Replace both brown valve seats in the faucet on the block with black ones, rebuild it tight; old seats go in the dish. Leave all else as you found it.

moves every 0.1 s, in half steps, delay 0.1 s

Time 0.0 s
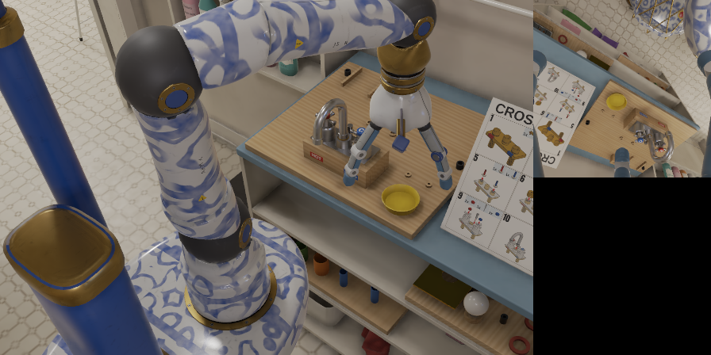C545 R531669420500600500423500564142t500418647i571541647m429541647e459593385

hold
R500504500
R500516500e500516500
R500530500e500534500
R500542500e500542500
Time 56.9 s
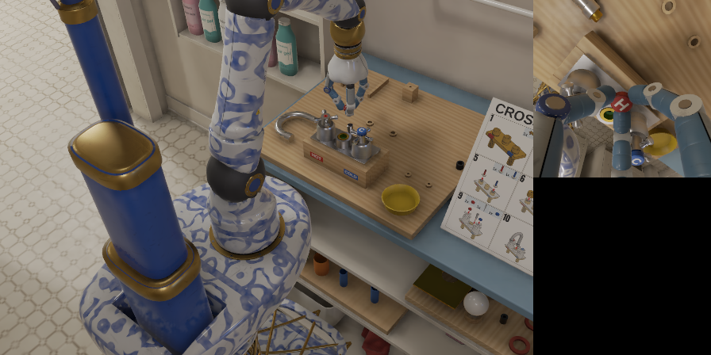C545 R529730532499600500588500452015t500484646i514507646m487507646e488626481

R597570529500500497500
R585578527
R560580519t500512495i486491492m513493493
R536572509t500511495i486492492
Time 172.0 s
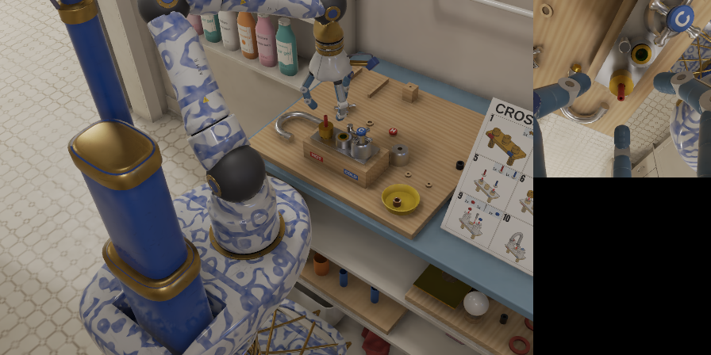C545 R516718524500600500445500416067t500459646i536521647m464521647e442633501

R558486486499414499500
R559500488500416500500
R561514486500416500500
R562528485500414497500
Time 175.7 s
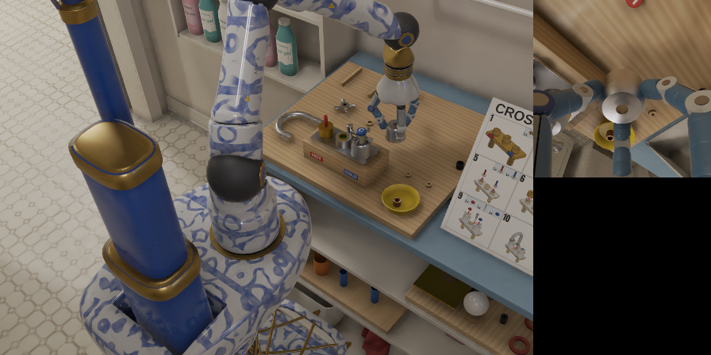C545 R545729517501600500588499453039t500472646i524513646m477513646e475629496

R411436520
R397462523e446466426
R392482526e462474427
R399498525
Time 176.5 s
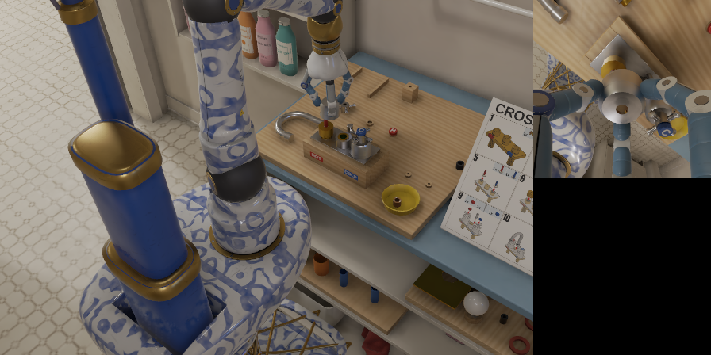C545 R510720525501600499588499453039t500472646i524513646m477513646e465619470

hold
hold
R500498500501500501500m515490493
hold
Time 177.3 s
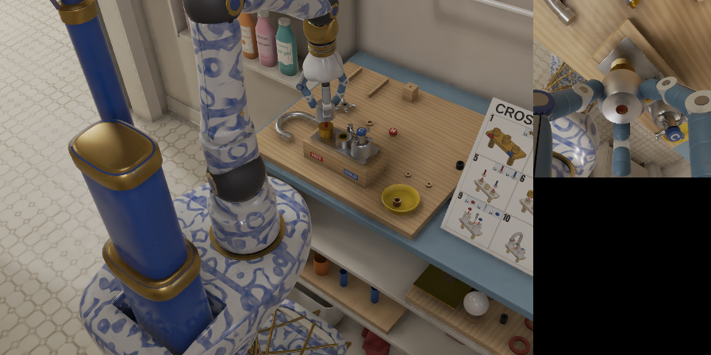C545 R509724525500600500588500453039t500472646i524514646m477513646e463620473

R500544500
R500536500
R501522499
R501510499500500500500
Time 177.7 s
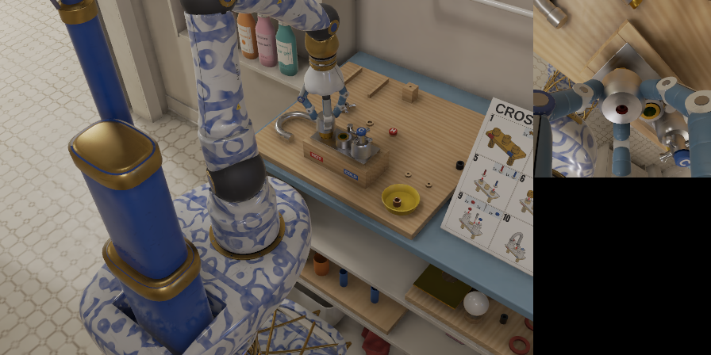C545 R510731525500600500588500453039t500472646i524514646m476513646e461621480

hold
hold
R500512500
R500524500
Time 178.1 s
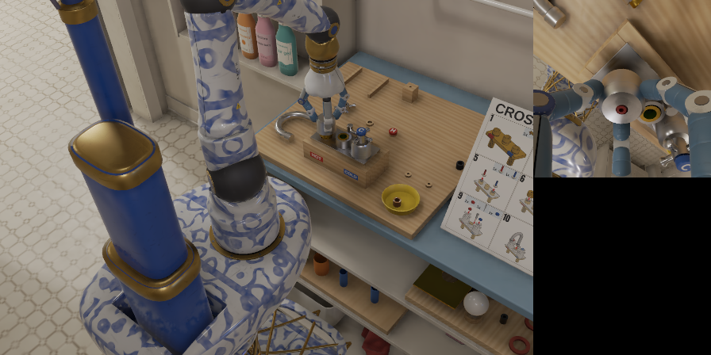C545 R509733525500600499588500453039t500472646i524514646m476513646e461622482

R500522500
R500518500
R500510500
hold
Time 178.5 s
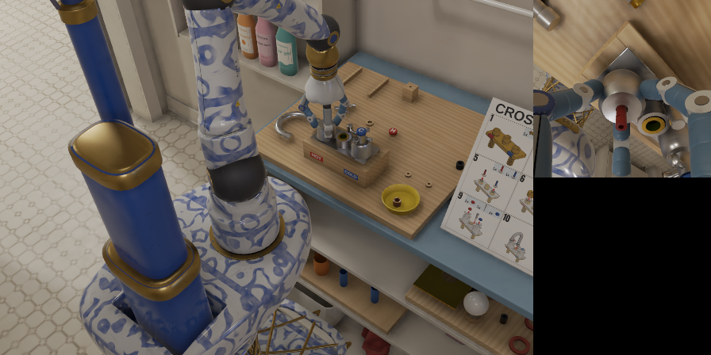C545 R509737525500600499588500453039t500472646i524514646m476513646e461623486

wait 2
Rt500510497i489494496m512492495
Rt500503499i496498499m504497499
Rt500499500i501500500m499500500
Rt500499500i501501500m499501500
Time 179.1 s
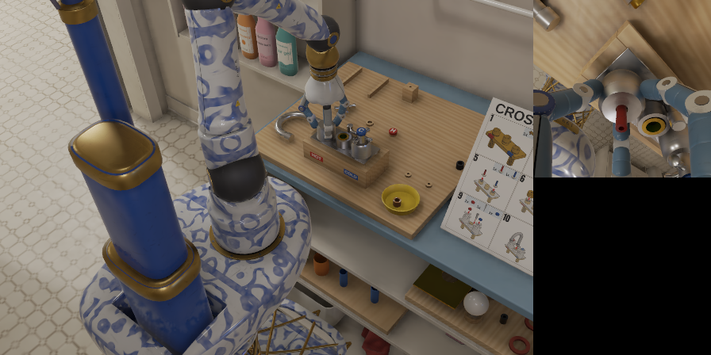C545 R509737525500600499588500453041t500471646i525514646m476513647e461623485

Rt500498500i501501500m499501500
Rt500498500i502501500m498501500
Rt500495500i504502500m494503500
Rt500496500i504502500m495503500
Ri503502500
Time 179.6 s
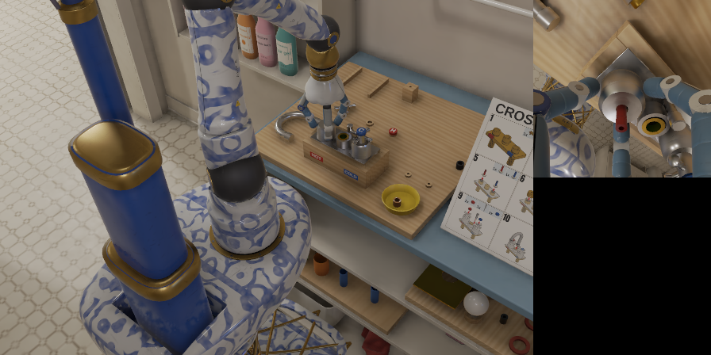C545 R509737525500600499588500453052t500466647i529516646m470516647e461623485

hold
R500496500i501501500
R500476500
R501452501500502500500
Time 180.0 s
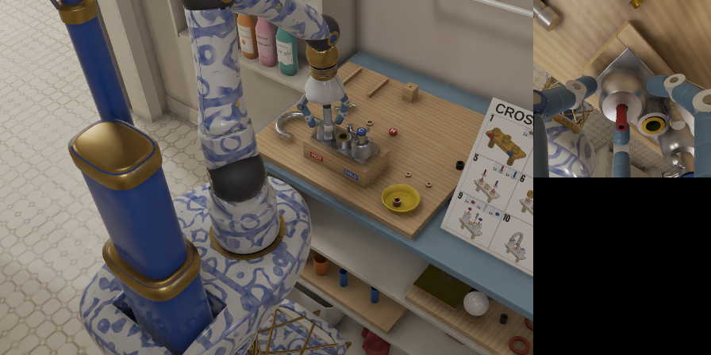C545 R509735525500600499588500453054t500465646i530518646m469517647e461622483

R504434510501512499500
R508430524503522497500
R515454545503532497500e485504519
R521486565506542497500e468522574
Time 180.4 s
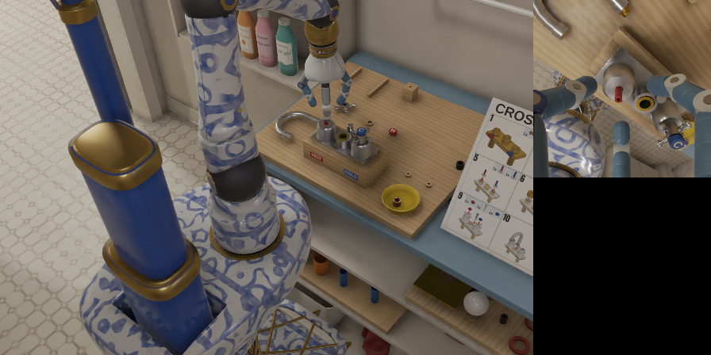C545 R512722530502600501580500440054t500465646i531518646m469517647e461621478

R526524583507548496500e470538607
R530552590508548497500e482552616
R531572588508546497500
R527580582510542496500
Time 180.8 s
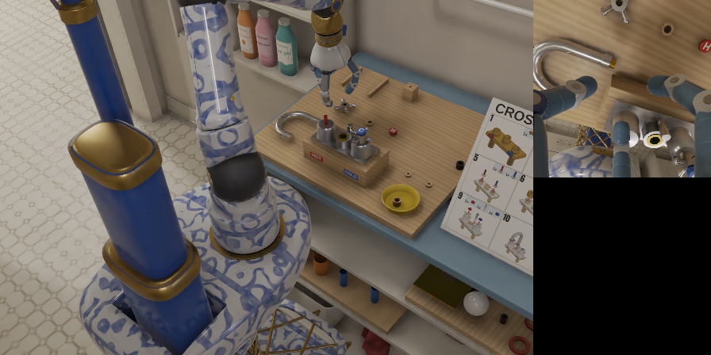C545 R518731550505600504553501416055t500465646i531518646m469517647e456632503

R523580569510534498500
R520576558510528498500
R515558542507518498500
R508538524504510499500
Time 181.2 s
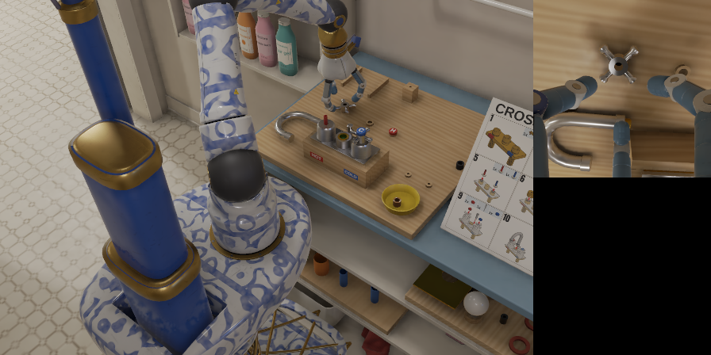C545 R522747563507599507535504406055t500465646i531518647m469517647e459644518

R504518510
hold
R500500500
hold
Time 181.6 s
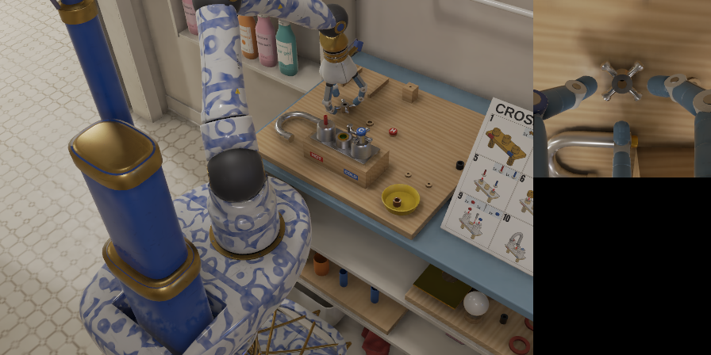C545 R522749564508599508533505406055t500465646i531518647m469517647e459646519

R500502500t500503500i498499500m503499500
R500510500503500500500t500505500i496498500m505498500
R501520499m505497500
R501524499t500505500i496498500m505497500
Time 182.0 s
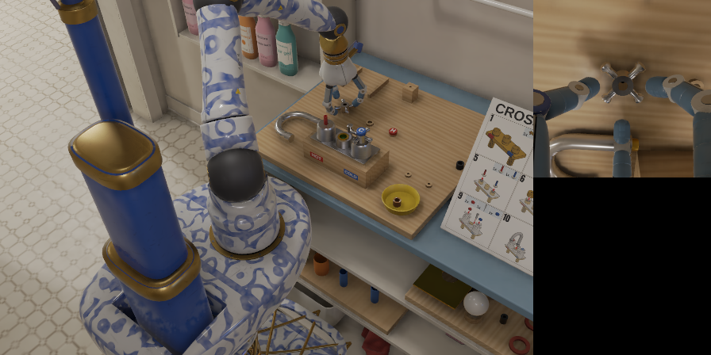C545 R522752564508599510533507406047t500469646i528516646m473516647e460646520

R500524500t500505500i496497500m505497500
R500516500t500505500i496497500m505497500
R500508500t500505500i496497500m505497499
Rt500505500i496498500m505497499
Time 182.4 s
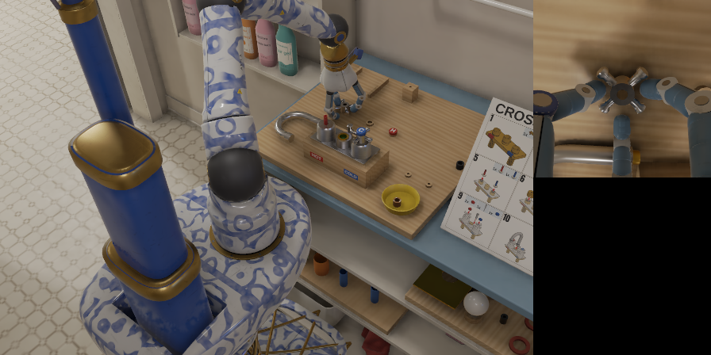C545 R522756564508599510533507406035t500475646i523513646m479512647e461648521

Rt500505500i496498500m505497500
Rt500505500i496498500m504498500
Rt500505500i496498500m504498500
Rt500505500i496498500m505498500
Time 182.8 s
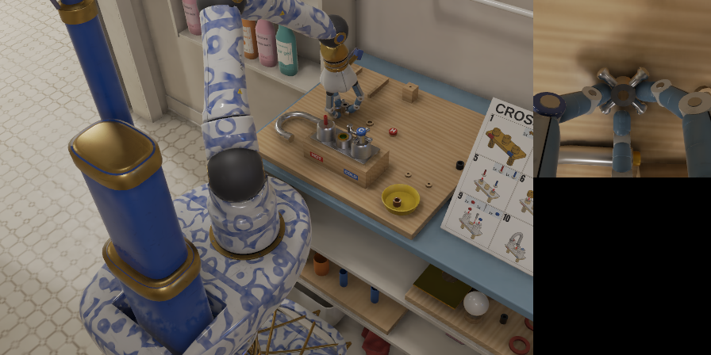C545 R522756564508599510533507406024t500481647i519511647m484509647e461648521

Rt500499500i500499500m504498500
Ri501500500m504497500
Rm504497500
Rm504497500
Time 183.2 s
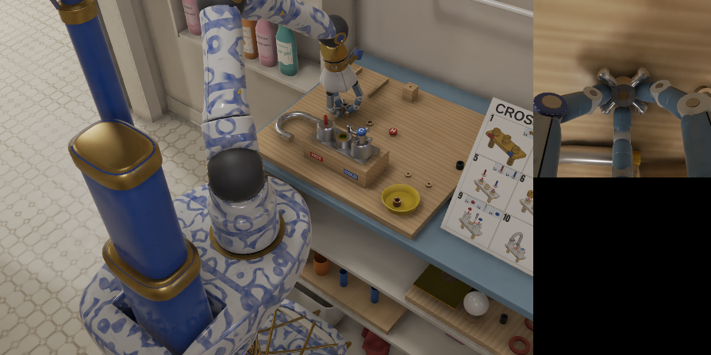C545 R522756564508599510533507406021t500480647i520512647m488506647e461648521

Rm505498500
Rm505498500
Rm505497500
Rt500503499i496497498m503498498
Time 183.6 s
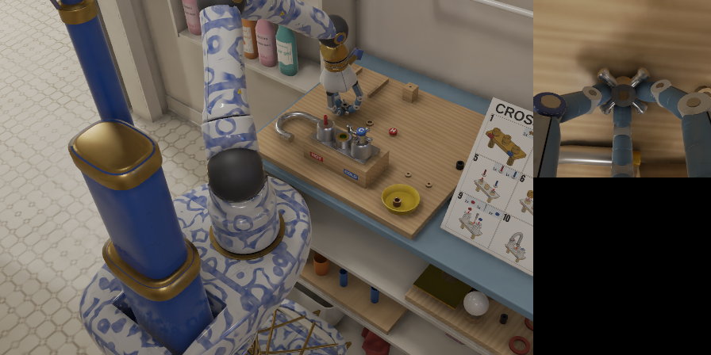C545 R522756564508599510533507406018t500480647i520512647m494504647e461648521

Rt500508497i489493495m508495494
Rt500511496i487492494m510494493
hold
hold
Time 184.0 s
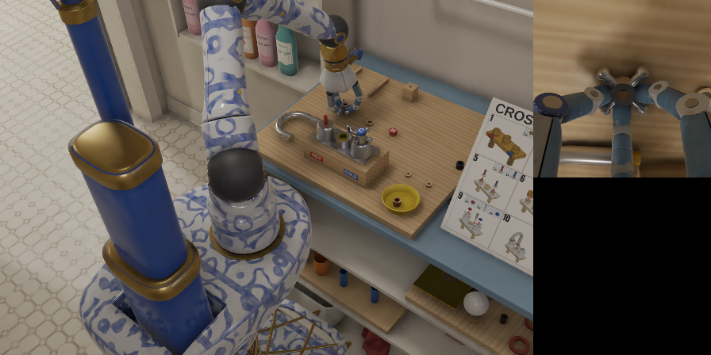C545 R522756564508599510533507406012t500482646i517511646m496502645e461648521

Rt500509496m509495494
Ri488492494
R500496497m510495494
R498480493
R494458486t500510495
R487440468i487491493m510494493
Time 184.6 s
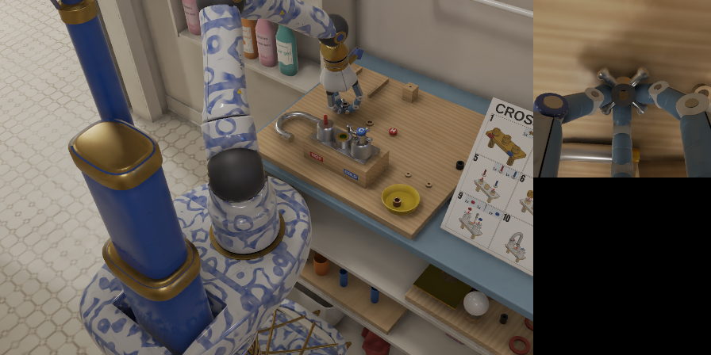C545 R522753563508599510533507406012t500482646i517511646m496502645e460645518

R481430448500502500500t500511495i486491493m511494493
R473424427t500512494i484490491m513493491e467438424
R467422413
R463426406
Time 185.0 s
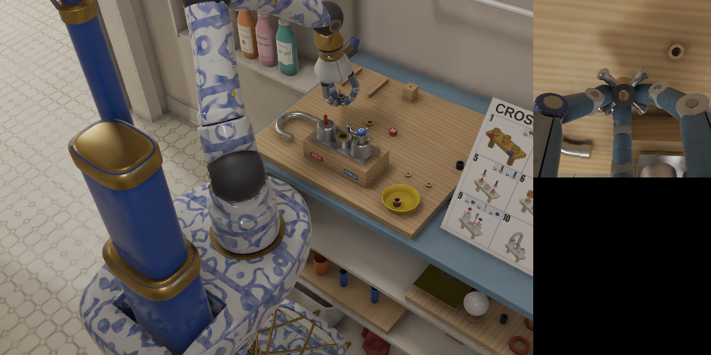C545 R517737550508599511532508406012t500483646i517511646m496502645e454631501

R463432403m512493492
R467448416497502500500
R475464431496502501500e483480417
R478472442e447500463
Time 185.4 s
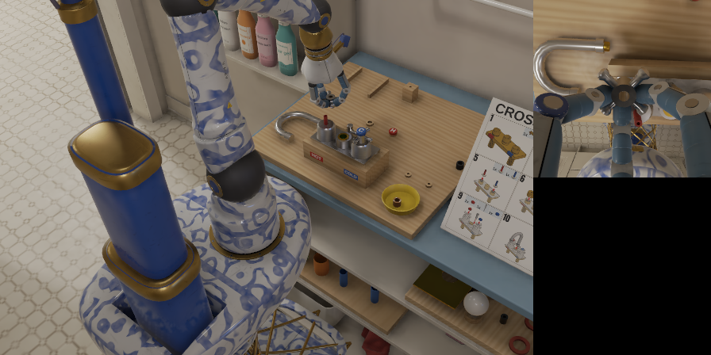C545 R510724531508599511532508405012t500483646i517511646m496502645e452621475

R479476455
R485484466
R495492482
hold
